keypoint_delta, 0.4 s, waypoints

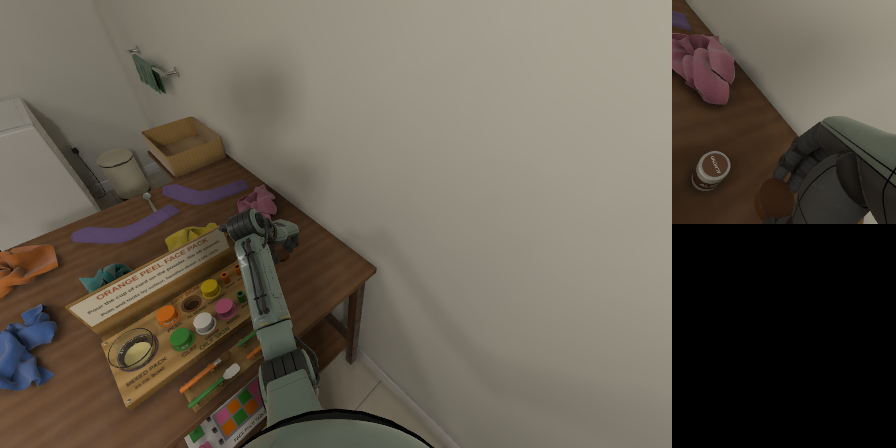R -170 713 606, 1 100 -1, 44 1 90, 40, tips 19 24 148, 31 84 150, 7 82 149, -14 52 67. Base. Head 0 44. Camera 814, 0 70 72, 100 0 0

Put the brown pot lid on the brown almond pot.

R452487544510500513486500492t503526494i498485497m500490496r500500500 B500500500
